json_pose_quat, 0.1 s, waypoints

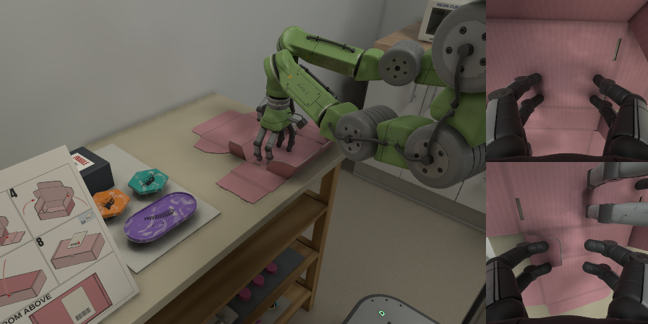R 607 -47 37, -1 27 -96, -2 96 27, 47, tips 18 -32 131, 18 31 131, -18 31 130, -18 -31 131. L 529 45 17, 1 -1 -100, -2 100 -1, 76, tips 18 46 147, 18 -46 147, -18 -46 147, -18 46 146. Base. Camera -2 785 603, 54 -62 -57, -75 -67 1
{"right": {"position": [0.607, -0.047, 0.037], "rotation": [0.003, 0.011, -0.990, -0.137], "gripper": 0.047, "thumb": [0.018, -0.032, 0.131], "index": [0.018, 0.031, 0.131], "middle": [-0.018, 0.031, 0.130], "ring": [-0.018, -0.031, 0.131]}, "left": {"position": [0.529, 0.045, 0.017], "rotation": [0.005, -0.012, 1.000, -0.003], "gripper": 0.076, "thumb": [0.018, 0.046, 0.147], "index": [0.018, -0.046, 0.147], "middle": [-0.018, -0.046, 0.147], "ring": [-0.018, 0.046, 0.146]}, "base": [0.000, 0.000, 0.000]}

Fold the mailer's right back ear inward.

{"right": {"position": [0.613, -0.069, 0.037], "rotation": [0.041, 0.011, -0.994, -0.100], "gripper": 0.035, "thumb": [0.019, -0.023, 0.131], "index": [0.018, 0.026, 0.131], "middle": [-0.018, 0.026, 0.130], "ring": [-0.018, -0.031, 0.130]}, "left": {"position": [0.527, 0.047, 0.001], "rotation": [-0.002, -0.013, 1.000, -0.001], "gripper": 0.080, "index": [0.018, -0.050, 0.147], "middle": [-0.018, -0.045, 0.147], "ring": [-0.018, 0.046, 0.148]}}
